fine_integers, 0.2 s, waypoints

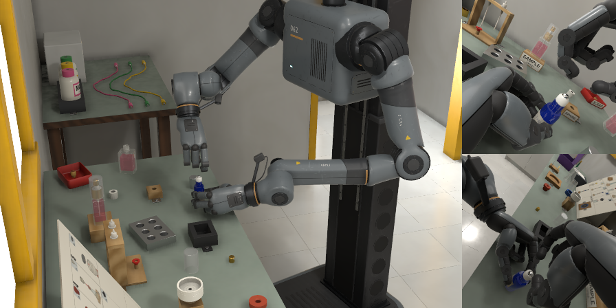R 488 14 112, -1 -2 -100, 36 93 -2, 12, tips 17 26 108, 26 66 109, 6 44 75, -13 40 67. L 490 25 35, 24 -91 -33, -97 -25 -1, 19, tips 16 -25 123, 25 -61 125, 6 -61 124, -14 -43 56. Base. Camera 1180 1387 884, -45 -78 -43, -86 51 -1
48764,1392,11158,-5764,-30860,261,1200,1721,2623,10759,2569,6596,10909,560,4352,7456,-1310,4024,6674,49036,2474,3479,16657,-12924,11957,1933,1644,-2516,12337,2480,-6148,12495,560,-6051,12423,-1357,-4294,5633,0,0,0

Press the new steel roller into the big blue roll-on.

48735,1457,11130,-5982,-30775,284,2789,1670,1323,11920,2720,8270,12237,560,4900,9669,-1314,4026,6690,49027,2468,3080,16782,-12976,11819,401,2339,-7041,10234,2234,-3297,11071,560,-4060,11407,-1336,-4207,5626,0,0,12
